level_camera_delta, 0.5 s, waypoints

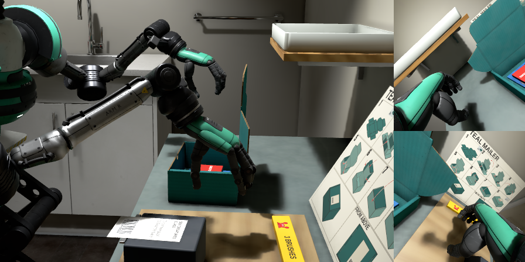R 45 340 881, 0 100 0, 100 0 -9, 68, tips 15 5 125, 21 88 126, 4 89 125, -12 89 122, -27 88 110. L 30 262 1383, 24 97 -6, -94 25 24, 46, tips 15 -16 124, 21 -77 125, 4 -78 125, -13 -78 121, -28 -80 109. Base. Camera 1245, 0 26 97, 100 -1 0

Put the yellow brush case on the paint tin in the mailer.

R621532442500493500499i500500500m500500500r500501500l500502499 L500500500500500500501t500500500i500500500m500500500r500499500l500499500 B500500500
